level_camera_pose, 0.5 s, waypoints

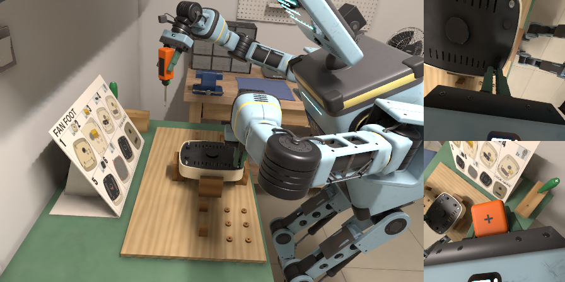R -135 346 1099, -34 84 -42, -77 0 64, 42. L 130 529 794, -1 100 9, 100 1 2, 8. Base. Camera 1450, 5 50 86, 100 -9 0
R466586525466584458423500564042 L533632449499600509600501502008 B500500500

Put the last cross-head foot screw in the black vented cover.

R466586525466584458423500564032 L532633449499600509600501502020
